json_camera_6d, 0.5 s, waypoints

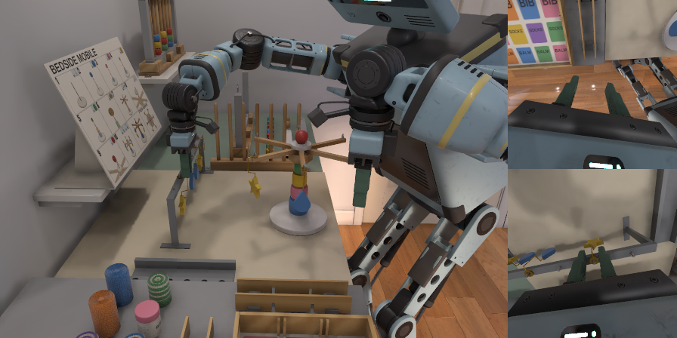R -184 5 1108, 1 90 43, -5 43 -90, 23. L 186 39 695, 1 90 44, 33 -42 85, 50. Base. Camera 653, -1 -90 -43
{"right": {"position": [-0.184, 0.005, 1.108], "rotation": [0.999, 0.014, -0.048, -0.049, 0.427, -0.903], "gripper": 0.023}, "left": {"position": [0.186, 0.039, 0.695], "rotation": [-0.943, -0.136, 0.305, 0.334, -0.416, 0.846], "gripper": 0.050}, "base": [0.000, 0.000, 0.000]}

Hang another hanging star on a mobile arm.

{"right": {"position": [-0.185, 0.021, 1.118], "rotation": [0.998, 0.026, -0.062, -0.067, 0.433, -0.899], "gripper": 0.000}, "left": {"position": [0.186, 0.039, 0.695], "rotation": [-0.943, -0.136, 0.305, 0.334, -0.416, 0.846], "gripper": 0.050}, "base": [0.000, 0.000, 0.000]}
